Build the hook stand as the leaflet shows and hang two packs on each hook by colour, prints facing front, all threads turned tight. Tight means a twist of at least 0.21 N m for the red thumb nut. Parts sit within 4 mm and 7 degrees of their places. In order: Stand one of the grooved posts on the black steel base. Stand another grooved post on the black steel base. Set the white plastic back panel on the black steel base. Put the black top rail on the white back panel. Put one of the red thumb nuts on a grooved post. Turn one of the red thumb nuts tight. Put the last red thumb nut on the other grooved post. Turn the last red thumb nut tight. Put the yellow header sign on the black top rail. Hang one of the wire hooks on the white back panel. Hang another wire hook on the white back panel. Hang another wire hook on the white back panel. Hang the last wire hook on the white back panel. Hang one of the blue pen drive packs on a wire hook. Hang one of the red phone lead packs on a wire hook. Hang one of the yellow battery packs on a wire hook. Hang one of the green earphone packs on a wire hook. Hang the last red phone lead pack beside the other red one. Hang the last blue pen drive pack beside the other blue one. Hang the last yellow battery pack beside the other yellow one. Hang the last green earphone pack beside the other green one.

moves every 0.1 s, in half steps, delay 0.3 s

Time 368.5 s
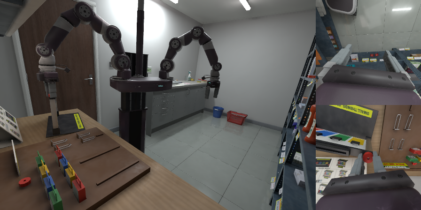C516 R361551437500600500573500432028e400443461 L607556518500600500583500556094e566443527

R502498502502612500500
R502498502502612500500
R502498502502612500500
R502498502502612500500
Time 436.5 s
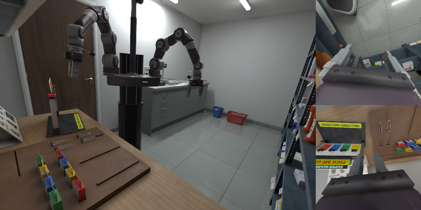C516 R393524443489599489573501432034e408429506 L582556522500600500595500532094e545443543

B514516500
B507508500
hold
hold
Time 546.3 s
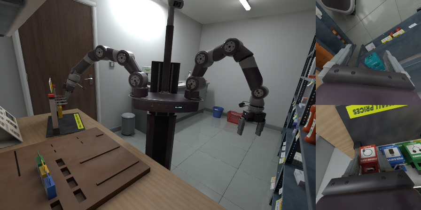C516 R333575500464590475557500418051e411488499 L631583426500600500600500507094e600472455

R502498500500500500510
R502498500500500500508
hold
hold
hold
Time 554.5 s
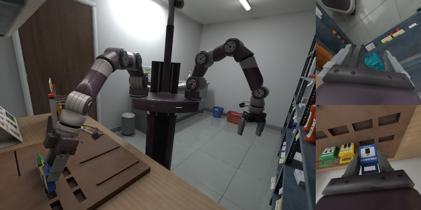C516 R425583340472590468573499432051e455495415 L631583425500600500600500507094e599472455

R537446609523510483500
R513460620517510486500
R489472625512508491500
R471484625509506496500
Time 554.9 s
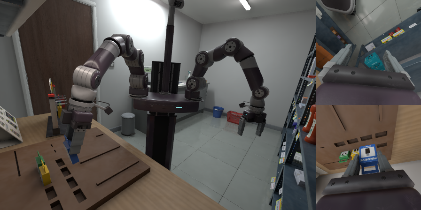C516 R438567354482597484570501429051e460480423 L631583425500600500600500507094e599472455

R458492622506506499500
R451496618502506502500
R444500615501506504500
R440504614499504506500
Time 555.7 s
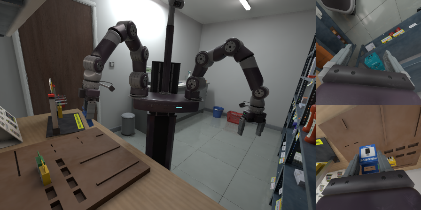C516 R423562408485599492563503422051e457460458 L631583425500600500600500507094e600472455

R427512605496504509500
R427512603496504509500
R422514602496504509500
R421516604496504509500e453502529 Le500502500
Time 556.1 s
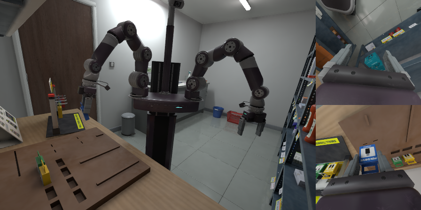C516 R409565427481598488561502421051e455459466 L631583425500600500600500507094e600472455

R419516604494502512500
R419516602494502512500
R421516602496504509500
R420514600496504509500
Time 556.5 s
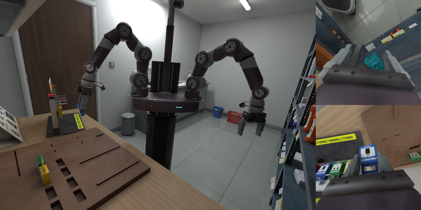C516 R393568448476596483559501419051e447460473 L631583425500600500600500507094e599472455

R420514598494502510500
R418514599494502508500
R421510594497502507500
R426508582499502506500
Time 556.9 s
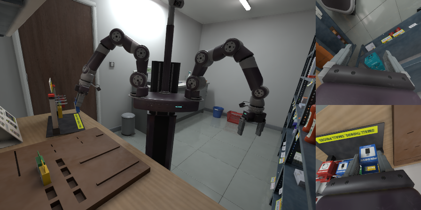C516 R373572472469593478558500419051e436470484 L631583426500600500600500507094e599472455

R437504547499502504500
R451500509
R470498496
hold
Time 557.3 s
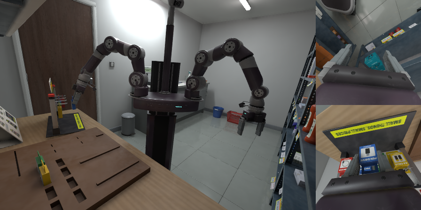C516 R358574489466591475558499418051e427476492 L631583426500600500600500507094e599472455

hold
hold
hold
hold
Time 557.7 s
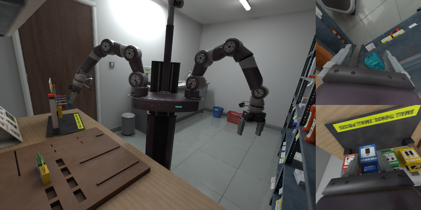C516 R351574490465590475557500418051e423479493 L631583426500600500600500507094e599472455

R502500500
hold
R502498498
hold
R502498500
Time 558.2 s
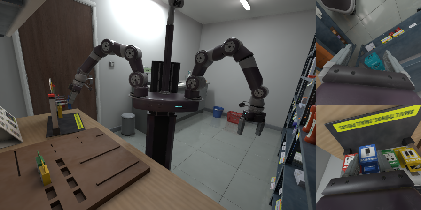C516 R351574490465590475557500418051e423479493 L631583426500600500600500507094e599472455

hold
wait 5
R490498492498500502500
R478498486
R476498483498500502500
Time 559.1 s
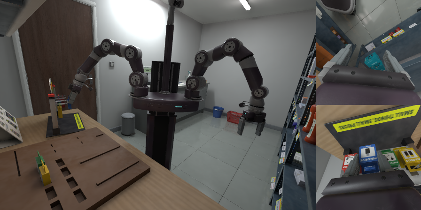C516 R351574490465590475557499418051e423479493 L631583426500600500600500507094e599472455

R476500483
R480502486
R485504489
R490504494
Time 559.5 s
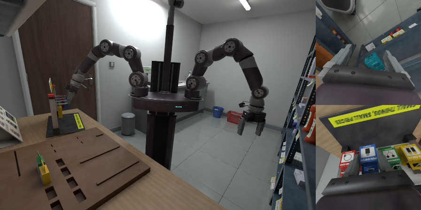C516 R346574486464590474557499418051e420481491 L631583426500600500600500507094e599472455

R498502498
hold
R502500502
hold
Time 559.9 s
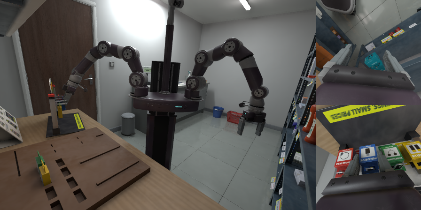C516 R344575485464590474557499418051e418482491 L631583426500600500600500507094e599472455

hold
R500498500500500500510
R500498500500500500508
hold
hold
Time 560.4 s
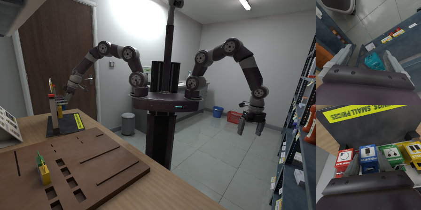C516 R344575485464590474557499418053e418482491 L631583426500600500600500507094e599472455

hold
hold
R514474509
R531448520
R557444532
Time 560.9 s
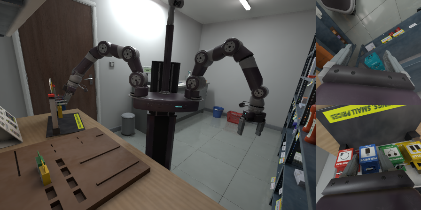C516 R344575485464590474557499418059e418482491 L631583426500600500600500507094e599472455

R580454535502500498500
R598466507505500495500
R606478468510498490500
R600492432515498484500
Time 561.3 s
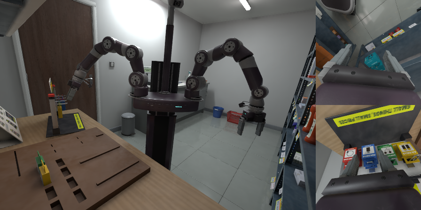C516 R355565491464590475557500418059e429473492 L631583426500600500600500507094e599472455

R582504410518498480500
R569510396518496480500
R562514392516496480500
R555518389516496480500
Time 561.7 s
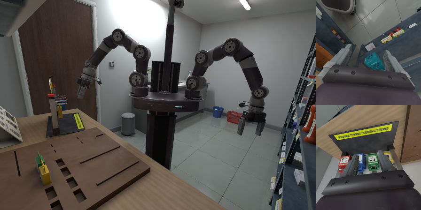C516 R374563482470594482558503418059e441465487 L631583426500600500600500507094e599472455

R549520389514496482500
R546520385513496483500
R543520384511496483500
R539522382511496485500
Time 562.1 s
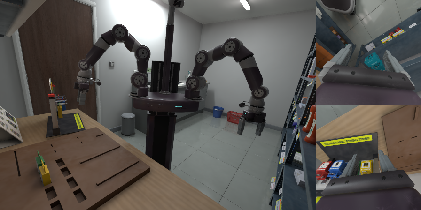C516 R388567456485599497560507420059e443462472 L631583426500600500600500507094e599472455

R535522383509494488500
R535522383506494488500
R535522381502496489500
R532522380500496492500
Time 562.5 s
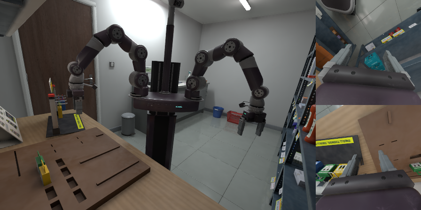C516 R397571430495600507563508423059e439467456 L631583425500600500600500507094e599472455

R530522380501496494500
R528522379497494497500
R528522379492494500500
R528520379486494503500
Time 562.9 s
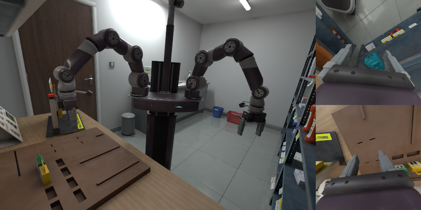C516 R403575407501599510566507425059e437474444 L631583425500600500600500507094e599472455

R525520375483492508500
R523518376477492515500
R524516380470492521500
R519508403468492522500
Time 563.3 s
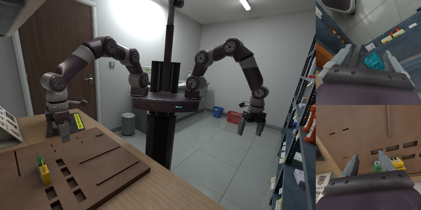C516 R409580381499600505569504428059e439484429 L631583425500600500600500507094e599472455

R513502429472492521500
R508500463482496512500
hold
hold
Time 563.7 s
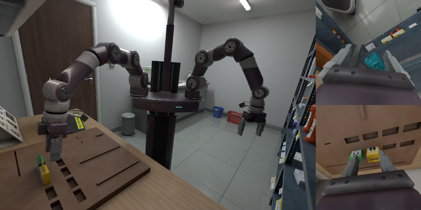C516 R414583356484597484573501432059e446492420 L631583425500600500600500507094e599472455

hold
hold
hold
R498498502
hold
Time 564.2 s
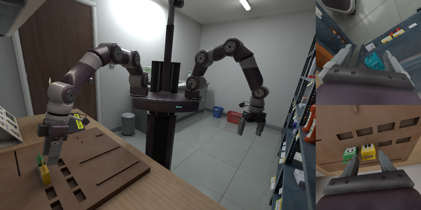C516 R414583354482596480573500432059e446492420 L631583425500600500600500507094e599472455

R499498504
hold
hold
hold
hold
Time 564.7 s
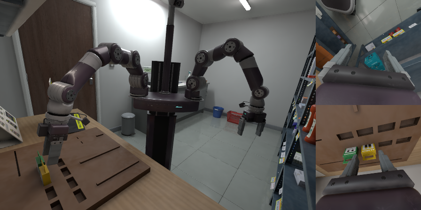C516 R414583354482596480573500432059e446492420 L631583425500600500600500507094e599472455

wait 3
R495518497
R492538492
R490544492
R490540492
R492534494
R495530497
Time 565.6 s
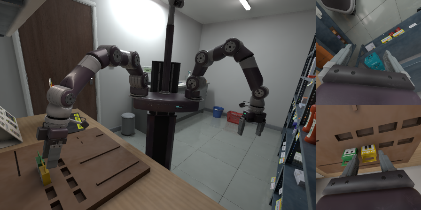C516 R413587353482596481573500432059e445495418 L631583425500600500600500507094e599472455

R496516499
R498504500
hold
R500498502500500500488
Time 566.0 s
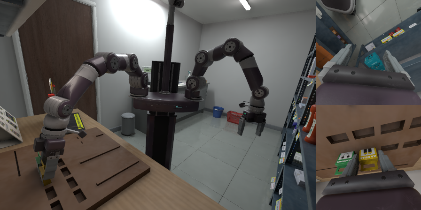C516 R412596351482597481573500432059e444503416 L631583425500600500600500507094e599472455

hold
hold
hold
R500498502500500500494
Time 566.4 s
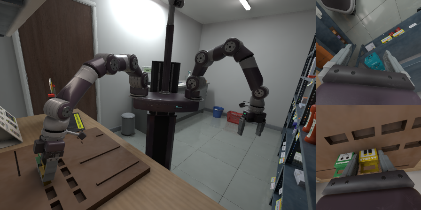C516 R411597351482596481573500432051e444503415 L631583425500600500600500507094e599472455

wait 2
R500476502
R500452502
R501432504
R508422508
R531418520503500497500
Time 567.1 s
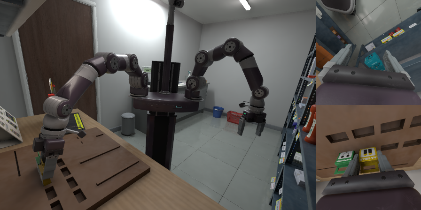C516 R411592351482596480573500432051e444500416 L631583425500600500600500507094e599472455

R554420537505502497500
R560426564507504494500
R553436589507506494500
R529456608507506494500
